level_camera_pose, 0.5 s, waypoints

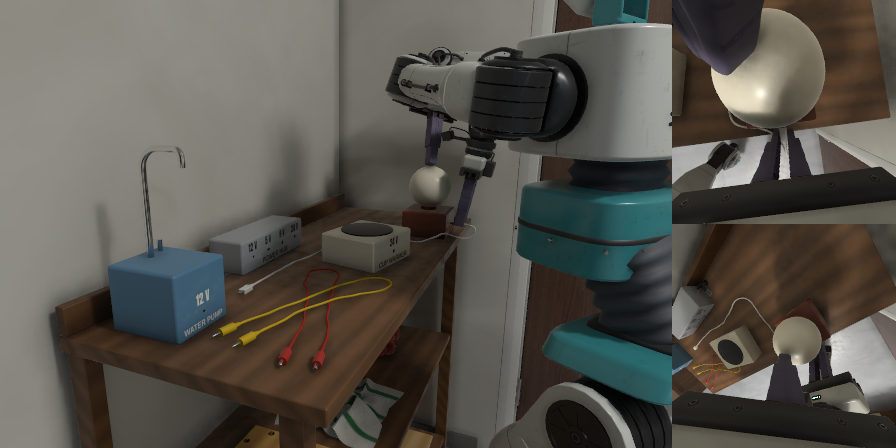R 235 125 1183, -13 91 -38, 92 26 30, 0. L 310 273 1161, -17 98 7, 40 0 92, 13. Base. Camera 314, 0 24 97, 100 0 0
R559531546487591462592526530000 L578568540483598507540500592013 B500500500

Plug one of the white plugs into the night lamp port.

R559534546488591461592525530000 L574568542482598508540500592000
